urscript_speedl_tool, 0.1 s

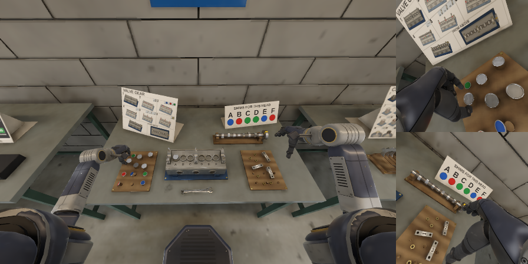R 390 495 356, 0 100 0, 0 0 100, 96, tips 15 -12 123, 21 106 124, 4 106 125, -13 107 122, -28 104 102. L -411 680 390, 0 100 0, 1 0 -100, 26, tips 15 -19 125, 15 -75 126, 6 -43 74, -10 -40 66, -21 -39 59. Base. Head 0 49. Camera 742, 0 75 66, 100 0 0

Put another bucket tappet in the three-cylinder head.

speedl(in_tool([0.000, 0.000, 0.000, 0.00, 0.00, 0.00]), a=5) # right
rq_move(0) # right
set_thumb([0.000, 0.000, 0.000]) # right
set_index([0.000, 0.000, 0.000]) # right
set_middle([0.000, 0.000, 0.000]) # right
set_ring([0.000, 0.000, 0.000]) # right
set_little([0.000, 0.000, 0.000]) # right
speedl(in_tool([-0.004, 0.001, 0.070, 0.00, 0.00, 0.00]), a=5) # left
rq_move(187) # left
set_thumb([0.000, 0.000, 0.000]) # left
set_index([0.000, 0.000, 0.000]) # left
set_middle([0.000, 0.000, 0.000]) # left
set_ring([0.000, 0.000, 0.000]) # left
set_little([0.000, 0.000, 0.000]) # left
set_base([0.000, 0.000, 0.00])
set_head([0.00, 0.00])
